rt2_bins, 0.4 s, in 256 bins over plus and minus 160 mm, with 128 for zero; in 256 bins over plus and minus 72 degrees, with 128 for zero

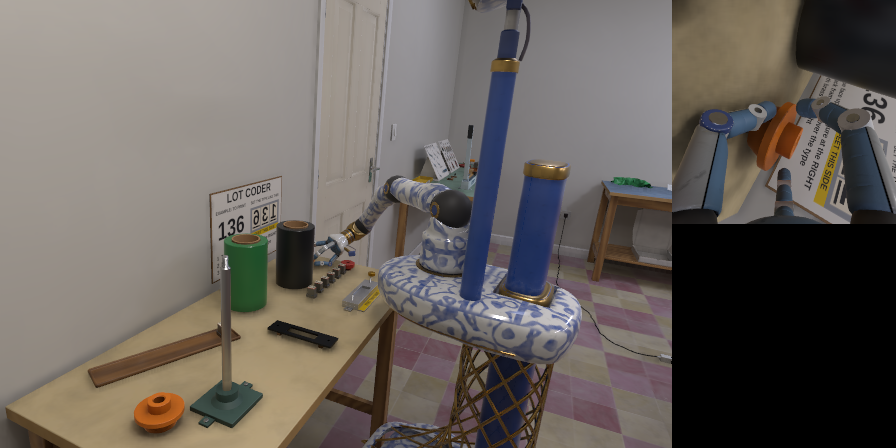R 611 -155 39, 35 84 -42, 45 24 86, 72, tips 0 -18 146, 20 11 146, -79 46 142. Base. Camera -294 1186 651, 50 -82 -28, -84 -53 6

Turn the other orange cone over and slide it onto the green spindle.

0 134 140 125 128 128 128 127 128 128 128 128 128 128 128 128 128 128 128 128
